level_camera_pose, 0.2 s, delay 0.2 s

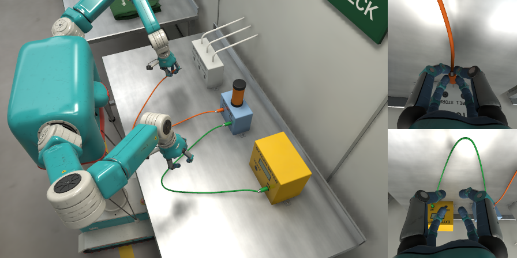R -52 884 536, 28 96 9, 38 -20 90, 38, tips 0 -25 123, 26 0 123, 0 26 123, -26 0 123. L -117 1031 1101, 18 97 13, -97 16 20, 13, tips 0 11 123, 13 0 122, 0 -15 123, -16 0 122. Base. Camera 1107, -1 80 59, 100 1 0
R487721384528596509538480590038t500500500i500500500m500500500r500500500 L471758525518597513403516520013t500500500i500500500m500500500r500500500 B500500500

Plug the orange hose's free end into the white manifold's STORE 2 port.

R487721384528596510538480590038 L483761532525596509414518547000t500491495i490500494m500513493r512500494
